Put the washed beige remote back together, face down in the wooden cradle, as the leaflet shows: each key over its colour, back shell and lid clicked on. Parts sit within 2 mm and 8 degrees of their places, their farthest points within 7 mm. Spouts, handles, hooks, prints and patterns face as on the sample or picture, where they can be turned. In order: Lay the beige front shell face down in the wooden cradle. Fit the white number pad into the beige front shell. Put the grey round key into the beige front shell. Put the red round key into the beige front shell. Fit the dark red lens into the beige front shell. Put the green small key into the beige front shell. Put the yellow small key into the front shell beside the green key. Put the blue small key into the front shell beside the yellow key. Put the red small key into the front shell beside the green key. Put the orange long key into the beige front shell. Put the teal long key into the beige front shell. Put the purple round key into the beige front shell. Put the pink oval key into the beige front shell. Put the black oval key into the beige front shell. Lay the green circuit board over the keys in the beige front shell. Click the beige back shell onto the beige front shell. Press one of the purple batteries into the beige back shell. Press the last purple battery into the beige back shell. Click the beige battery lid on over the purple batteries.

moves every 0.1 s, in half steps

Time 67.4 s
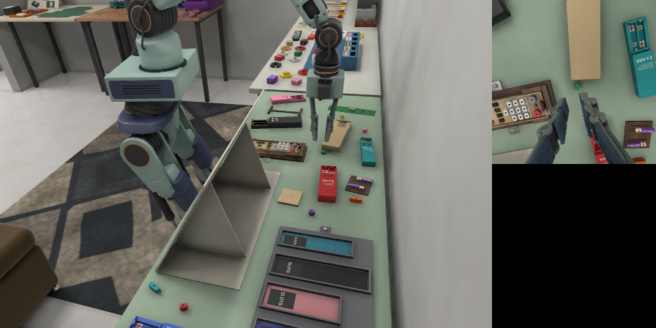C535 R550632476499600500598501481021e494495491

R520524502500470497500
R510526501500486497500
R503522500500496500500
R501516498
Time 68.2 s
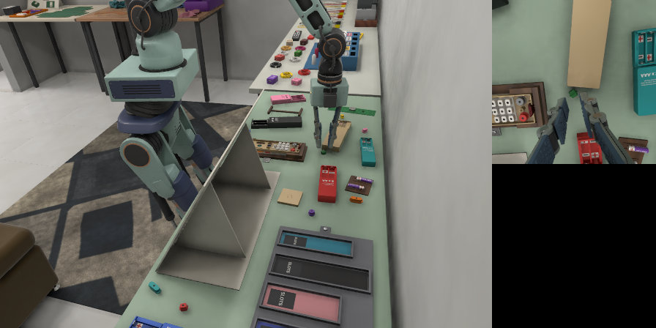C535 R552638476499600500600501491021e497501489

R501510498498498499500
R501520498
R500526500
R500524500
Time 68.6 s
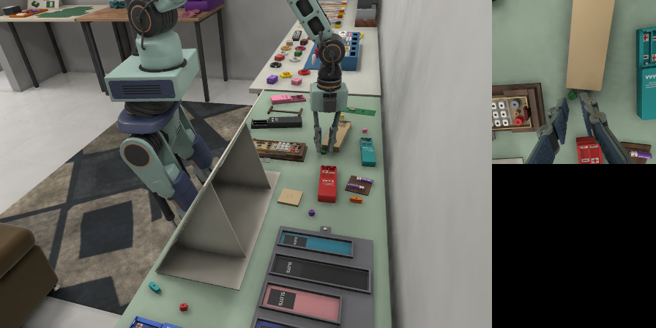C535 R552642476500600500600500492021e499503488

R500520500
R500516500
R500508500
R500504500
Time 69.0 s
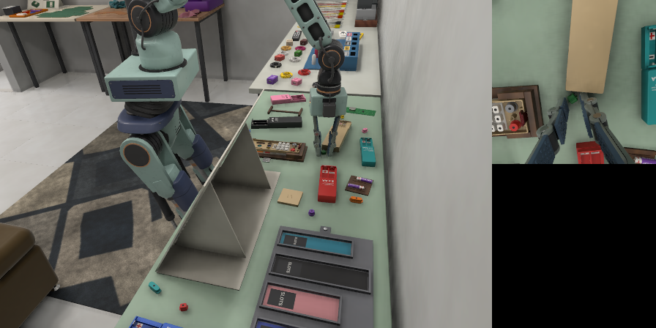C535 R552645476500600499600500492021e500505488

hold
hold
hold
R500500500501500498491
hold
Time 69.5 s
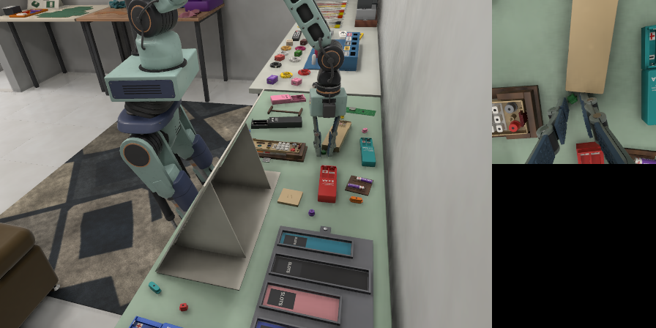C535 R552645476500600500600500492021e500505487

R500500500
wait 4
R500500500500500500497
R500500500500500500497
R500500500500500500497
R500500500500500500497
R500498500
